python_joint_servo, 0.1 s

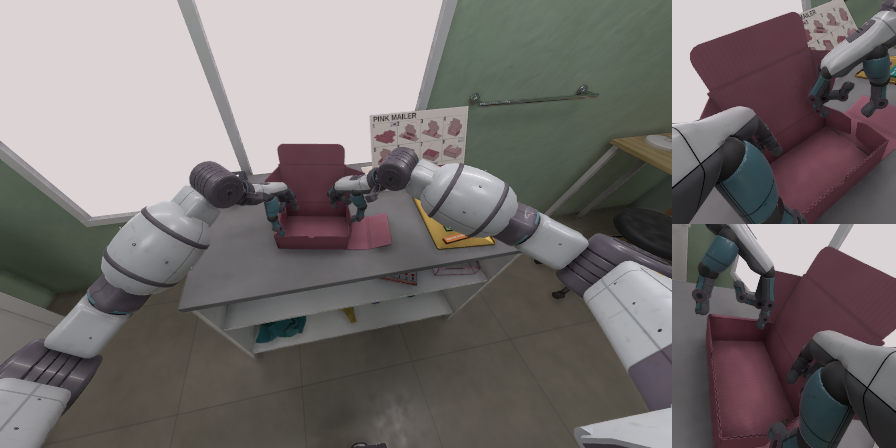R joints 73 47 -56 108 61 -57 12, 715 -109 100, -1 11 -99, 76 64 7, 38, tips 22 18 144, 22 98 145, 9 55 93. L joints 60 36 -38 111 50 -72 28, 700 72 116, -10 -25 -96, -91 41 -1, 59, tips 21 -4 153, 21 -112 155, 9 -54 93. Torso joints 459. Base. Head -8 49. Camera 204 -11 634, 65 -9 -75, -14 -99 0
right.servo_j([1.273, 0.823, -0.978, 1.881, 1.068, -0.998, 0.216])
right.gripper.move(0.038)
right.move_thumb(0.022, 0.018, 0.144)
right.move_index(0.022, 0.098, 0.145)
right.move_middle(0.009, 0.055, 0.093)
left.servo_j([1.055, 0.635, -0.661, 1.940, 0.879, -1.265, 0.490])
left.gripper.move(0.059)
left.move_thumb(0.021, -0.004, 0.153)
left.move_index(0.021, -0.112, 0.155)
left.move_middle(0.009, -0.054, 0.093)
torso.move(0.459)
base.move(0.000, 0.000, 0.000)
head.move(-0.138, 0.851)

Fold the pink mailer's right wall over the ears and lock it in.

right.servo_j([1.214, 0.891, -0.940, 1.935, 1.014, -0.973, 0.382])
right.gripper.move(0.039)
right.move_index(0.022, 0.099, 0.145)
right.move_middle(0.009, 0.055, 0.094)
left.servo_j([1.112, 0.613, -0.715, 1.886, 0.918, -1.263, 0.337])
left.move_index(0.022, -0.112, 0.155)
left.move_middle(0.008, -0.053, 0.094)
